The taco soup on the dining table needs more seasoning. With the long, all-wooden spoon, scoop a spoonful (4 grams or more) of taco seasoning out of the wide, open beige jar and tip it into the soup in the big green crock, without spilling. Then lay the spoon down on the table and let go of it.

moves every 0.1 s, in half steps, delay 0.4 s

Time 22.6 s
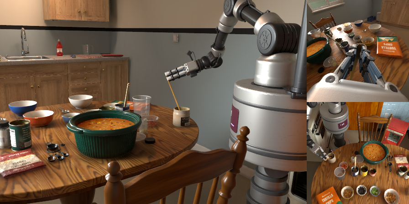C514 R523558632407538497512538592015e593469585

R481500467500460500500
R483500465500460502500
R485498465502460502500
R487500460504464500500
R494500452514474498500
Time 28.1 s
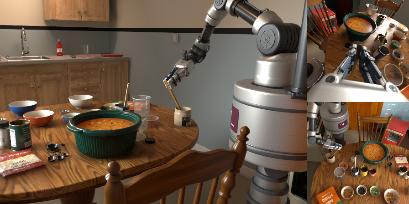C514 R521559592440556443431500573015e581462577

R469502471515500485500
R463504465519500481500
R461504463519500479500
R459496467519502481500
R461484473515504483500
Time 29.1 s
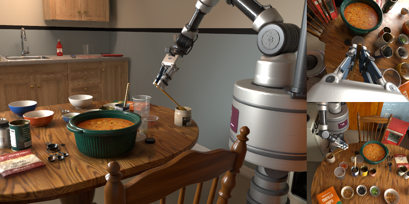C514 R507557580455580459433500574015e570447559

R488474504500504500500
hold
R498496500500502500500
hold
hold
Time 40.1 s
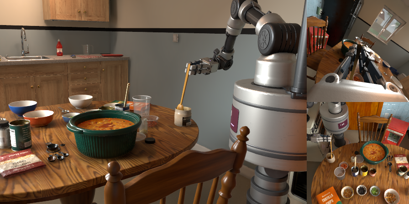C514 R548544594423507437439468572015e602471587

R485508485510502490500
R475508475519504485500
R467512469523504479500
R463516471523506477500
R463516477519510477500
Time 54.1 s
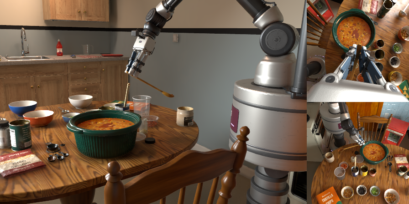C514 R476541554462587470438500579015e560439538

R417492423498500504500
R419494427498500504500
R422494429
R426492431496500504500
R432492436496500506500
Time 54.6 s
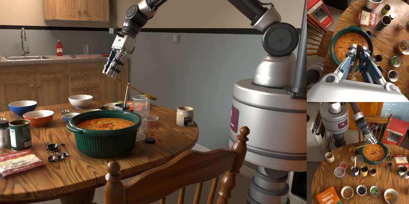C514 R453539533461587469438500578015e547447528

R434492440496500508500
R438490442496500508500
R442490446494500508500
R450488452492500510500
R454486456492500512500
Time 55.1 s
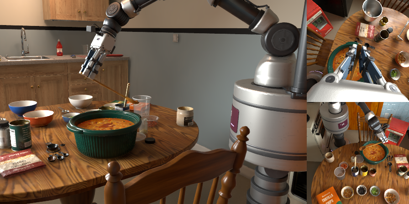C514 R435537515458584466437500578015e538456521

R465482467489500516500
R479478475485500519500
R498468494479500525500
R516462509477500529500
R531460525475500531500
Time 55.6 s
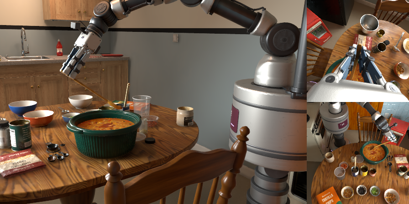C514 R423535504452579462437500578015e533464517

R545462534475498531500
R554464544475498531500
R560468548475500531500
R566472554475500531500
R568478556475500531500
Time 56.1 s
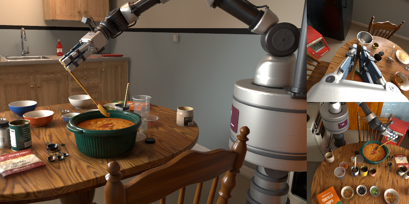C514 R427526505434554447437500578015e540454522

R572482559475498531500
R572490557475498531500
R574496557475498533500
R576502559473498533500
R576510563473498533500
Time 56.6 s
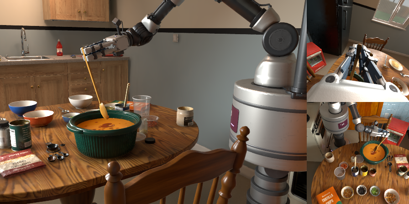C514 R443519519424522439438500578015e548449533

R576516561475498531500
R574522557475498531500
R568524550477498529500
R551522538481498521500
R533518525487498516500
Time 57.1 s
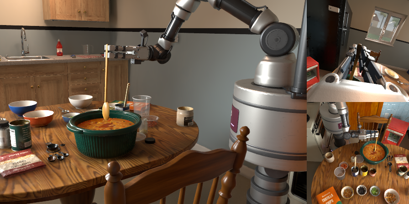C514 R462520534422487438438500578015e548459549

R516508509
hold
R500500498
hold
hold
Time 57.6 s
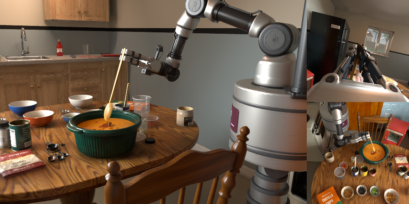C514 R473524543426466441438500578015e548471558

hold
R500500500
hold
hold
R490490492502500496500
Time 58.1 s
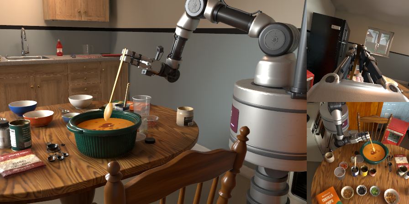C514 R473524543427466441437500578015e548472558

R479478479508500488500
R459460459517500479500
R444446444523500471500
R428440429529500465500
R423446421533500459500
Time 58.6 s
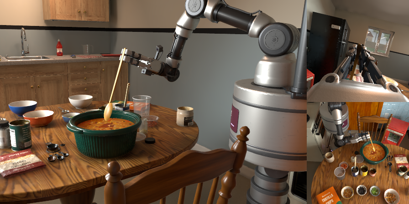C514 R471522542426470440437500578015e548469556

R427462413534498457500
R439478414534498457500
R453500414536498457500
R463514415536498457500
R475532415536496457500
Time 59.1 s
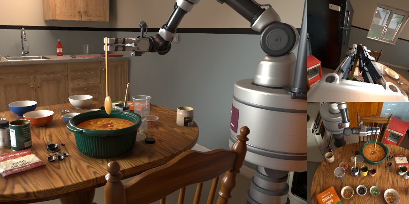C514 R456511526423504437437500578015e552449542

R485548417535496459500
R497564420535496459500
R509578420537496459500
R519592427535496461500
R524606431535496461500
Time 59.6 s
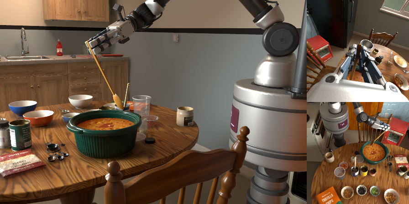C514 R447514505435550443434500576015e555437523

R532618439533496463500
R536622445531496467500
R540624453527496471500
R541624459525496473500
R539624465523498475500
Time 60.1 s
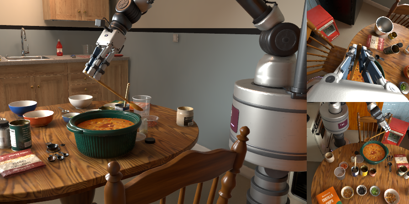C514 R450536486459583462432500573015e549441509

R537626469523498477500
R531632477521498481500
R523632485519498483500
R512626496515500485500
R500616502512500486500
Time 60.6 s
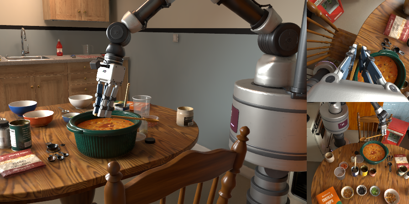C514 R460567475482597482429500571015e538454496

R492596506510500492500
R492576506508500494500
R494558506
R494546506502500498500
R494538506502500498500
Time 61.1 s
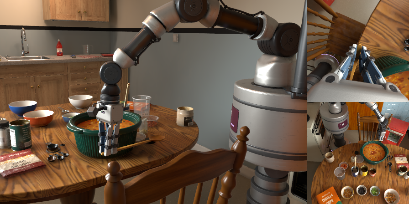C514 R463598473497600496429500570015e528479488

R494530506
R496522504502500498500
R496514504
hold
R500502500
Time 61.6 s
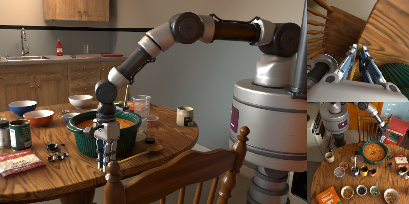C514 R462612474500600500429500570015e525496487

hold
hold
R500500500500500500525
hold
hold
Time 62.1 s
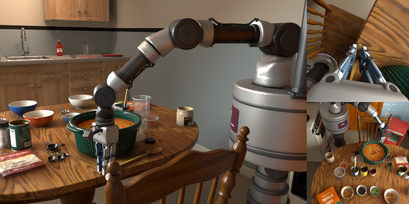C514 R461615475500600501429500570015e525500487

hold
hold
hold
R500496500
R502488498
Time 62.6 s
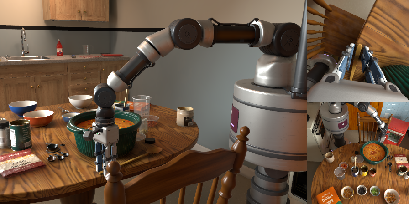C514 R461615475500600501429500570035e525500487

R502470498498500500504
R504452496
R506430492500500500516
R515412485
R519398481500500500525
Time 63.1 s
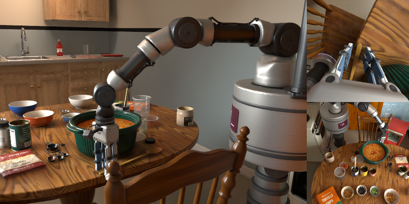C514 R461613475500600501429500570040e525499487

R521392479
R521392481500500500536
R521390479
R521394481500500498538
R517406483
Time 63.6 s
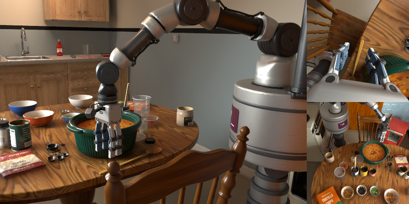C514 R464593471499600500429500570064e528481486

R512430488500500498526
R508452490
R506474494
hold
hold
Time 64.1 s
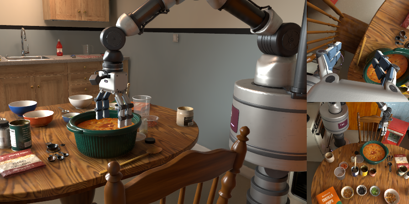C514 R469565467499600500429500570111e537459485

hold
hold
hold
hold
hold
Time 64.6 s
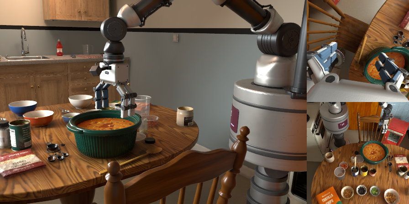C514 R470562466500600500428500570120e539457485

hold
hold
hold
hold
hold
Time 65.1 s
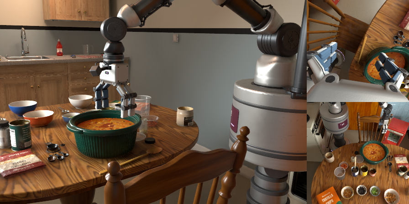C514 R470562466500600500428500570120e539457485

hold
hold
hold
hold
hold
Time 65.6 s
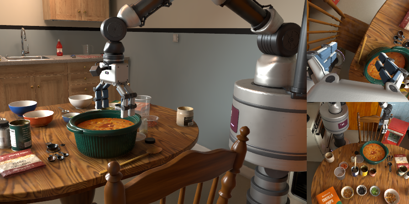C514 R470562466500600500428500570120e539457485

hold
hold
hold
hold
hold
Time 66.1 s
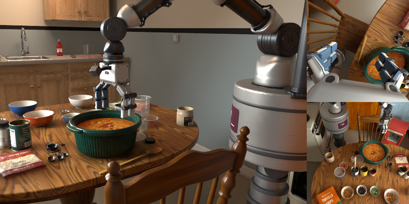C514 R470562466500600500428500570120e539457485

done
